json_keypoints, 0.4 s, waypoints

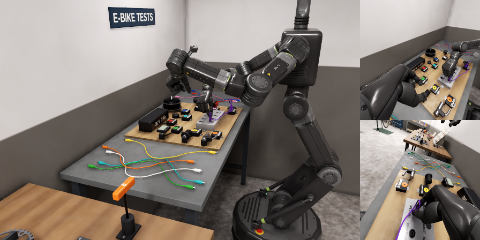R 401 126 908, -27 8 -96, 26 97 1, 0, tips 15 36 124, 16 54 126, 6 44 72, -10 41 64, -22 39 57. L 438 400 1112, -29 -49 -82, -87 50 0, 10, tips 15 -29 125, 15 -64 126, 6 -44 74, -10 -40 66, -21 -39 60. Base. Camera 21 1519 1421, 35 -87 -35, -93 -36 -2
{"right": {"points": [433.3, 117.2, 1022.8, 398.5, 116.8, 907.5, 403.7, 136.2, 907.6], "thumb": [15.4, 36.3, 124.4], "index": [16.2, 54.3, 125.5], "middle": [6.3, 43.6, 71.9], "ring": [-9.8, 40.7, 63.9], "little": [-21.7, 39.0, 57.5]}, "left": {"points": [472.7, 458.7, 1211.0, 425.1, 407.3, 1112.4, 451.2, 392.2, 1112.3], "thumb": [14.9, -28.9, 124.6], "index": [15.5, -64.3, 125.7], "middle": [6.1, -43.8, 74.4], "ring": [-10.0, -40.1, 66.3], "little": [-21.3, -39.2, 59.7]}, "base": [0.0, 0.0, 0.000]}

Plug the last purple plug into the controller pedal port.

{"right": {"points": [432.5, 114.6, 1004.6, 397.5, 113.3, 889.4, 402.7, 132.6, 889.3], "thumb": [14.9, 39.5, 123.6], "index": [16.2, 51.2, 125.0], "middle": [6.3, 43.6, 71.3], "ring": [-9.9, 40.8, 63.3], "little": [-21.4, 39.0, 57.5]}, "left": {"points": [473.0, 458.9, 1210.8, 425.2, 407.4, 1112.2, 451.5, 392.3, 1112.1], "index": [14.9, -64.5, 125.8], "middle": [6.1, -43.7, 74.4], "little": [-20.6, -39.3, 59.2]}, "base": [0.1, 0.2, 0.000]}
